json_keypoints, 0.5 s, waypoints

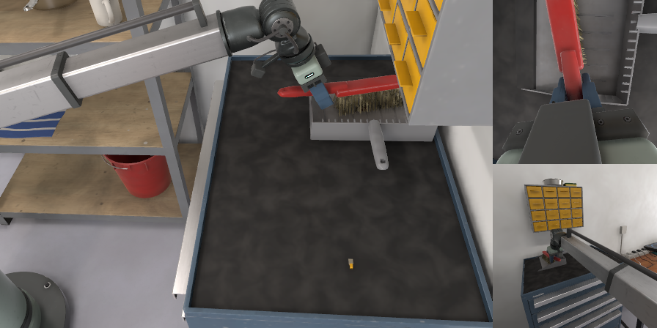R 665 919 46, 23 37 -90, 85 -52 0, 26. Camera 1136 344 644, -54 41 -74, 65 76 -6
{"arm": {"points": [637.4, 874.3, 154.1, 644.8, 930.6, 46.0, 684.2, 906.6, 46.0]}}

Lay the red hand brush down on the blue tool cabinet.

{"arm": {"points": [630.0, 879.8, 197.3, 649.2, 929.5, 89.3, 666.2, 919.0, 89.3]}}
